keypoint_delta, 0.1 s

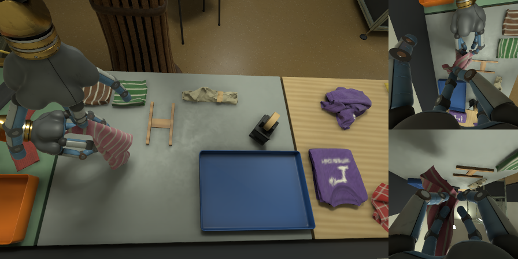R -245 635 223, 84 53 12, 27 -60 76, 36, tips 0 -28 179, 27 0 179, 0 27 179, -27 0 179. L -216 416 181, -8 98 -20, -68 9 72, 0, tips 0 11 182, 116 0 177, -4 -2 180, -115 0 177. Base. Camera 800, 6 93 37, 100 -7 0

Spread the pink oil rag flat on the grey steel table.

R500500500499502496502497503t500500500i500500500m500500501r500500501 L500500500500500500500500500t500468479i500500500m504540471r500500500 B500500500
